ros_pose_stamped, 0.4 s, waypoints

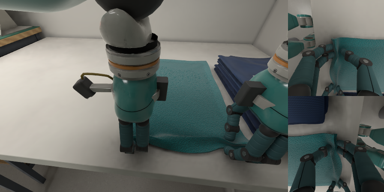R 333 -146 818, 0 2 -100, -100 0 0, 11, tips 0 -20 146, 12 9 147, -12 8 148. L 333 33 818, 0 -1 -100, 100 1 0, 14, tips 0 19 145, 12 -14 146, -12 -9 147. Base. Head 6 40. Camera 192 9 1040, 76 8 -64, 10 -99 0
right_pose: {position: {x: 0.3332, y: -0.1460, z: 0.8183}, orientation: {x: -0.706, y: 0.708, z: 0.005, w: 0.006}}
right_gripper: {position: 0.0112}
right_thumb: {thumb_x: 0.0000, thumb_y: -0.0195, thumb_z: 0.1456}
right_index: {index_x: 0.0115, index_y: 0.0094, index_z: 0.1470}
right_middle: {middle_x: -0.0115, middle_y: 0.0080, middle_z: 0.1477}
left_pose: {position: {x: 0.3334, y: 0.0327, z: 0.8178}, orientation: {x: 0.703, y: 0.711, z: -0.004, w: 0.003}}
left_gripper: {position: 0.0139}
left_thumb: {thumb_x: 0.0000, thumb_y: 0.0193, thumb_z: 0.1448}
left_index: {index_x: 0.0115, index_y: -0.0143, index_z: 0.1463}
left_middle: {middle_x: -0.0115, middle_y: -0.0090, middle_z: 0.1467}
base: {forward: 0.0000, left: 0.0000, turn_left: 0.000}
head: {pan: 0.101, tilt: 0.701}

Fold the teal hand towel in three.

right_pose: {position: {x: 0.3320, y: -0.1462, z: 0.8155}, orientation: {x: -0.706, y: 0.708, z: 0.003, w: 0.003}}
right_gripper: {position: 0.0029}
right_thumb: {thumb_x: 0.0000, thumb_y: -0.0183, thumb_z: 0.1448}
right_index: {index_x: 0.0115, index_y: 0.0019, index_z: 0.1466}
right_middle: {middle_x: -0.0115, middle_y: -0.0009, middle_z: 0.1459}
left_pose: {position: {x: 0.3320, y: 0.0331, z: 0.8150}, orientation: {x: 0.700, y: 0.714, z: -0.007, w: 0.000}}
left_gripper: {position: 0.0021}
left_thumb: {thumb_x: 0.0000, thumb_y: 0.0136, thumb_z: 0.1456}
left_index: {index_x: 0.0115, index_y: -0.0081, index_z: 0.1468}
left_middle: {middle_x: -0.0115, middle_y: -0.0010, middle_z: 0.1468}
base: {forward: -0.0001, left: 0.0000, turn_left: 0.000}
